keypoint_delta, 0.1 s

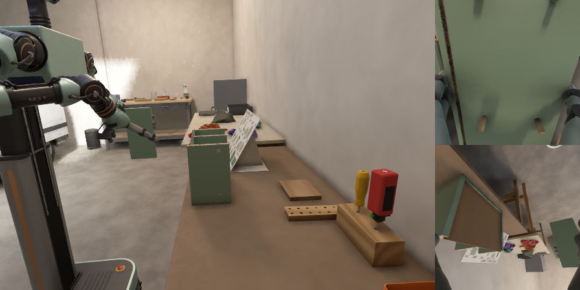R -294 193 842, 24 77 59, -92 0 38, 126, tips 0 -96 131, 12 95 133, -12 95 133. L -455 242 1427, 7 4 -100, -100 0 -7, 126, tips 0 83 141, 12 -81 142, -12 -81 142. Base. Camera 458, -1 25 97, 100 4 0

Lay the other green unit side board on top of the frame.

R500504500t500500500i500500500m500500500 L500503500499500501499500501t500464510i500529509m500529509 B500500500
